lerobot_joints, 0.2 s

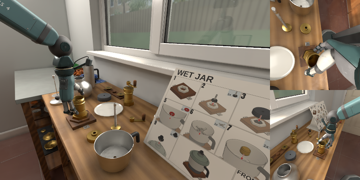R joints -7 23 105 52 147, 561 71 885, 45 39 -80, -61 -52 -60, 79, tips 15 0 124, 24 94 126, 6 93 125. Torso joints 530. Base. Camera 398 -480 1152, 62 70 -36, 75 -66 2
{"j1.pos": -7.5, "j2.pos": 23.4, "j3.pos": 104.8, "j4.pos": 52.2, "j5.pos": 147.2, "grip.pos": 82, "thumb_x.pos": 14.7, "thumb_y.pos": -0.4, "thumb_z.pos": 124.1, "index_x.pos": 24.0, "index_y.pos": 93.5, "index_z.pos": 125.6, "middle_x.pos": 6.3, "middle_y.pos": 93.2, "middle_z.pos": 125.1, "t1.pos": 529.6, "forward.pos": 0.0, "left.pos": 0.0, "turn_left.pos": 0.0}

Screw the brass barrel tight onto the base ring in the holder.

{"j1.pos": -5.6, "j2.pos": 24.3, "j3.pos": 103.3, "j4.pos": 52.7, "j5.pos": 119.8, "grip.pos": 82, "thumb_x.pos": 14.8, "thumb_y.pos": -1.2, "thumb_z.pos": 124.1, "index_x.pos": 24.2, "index_y.pos": 93.7, "index_z.pos": 125.7, "middle_x.pos": 6.3, "middle_y.pos": 93.3, "middle_z.pos": 125.1, "t1.pos": 529.6, "forward.pos": 0.1, "left.pos": 0.0, "turn_left.pos": 0.0}
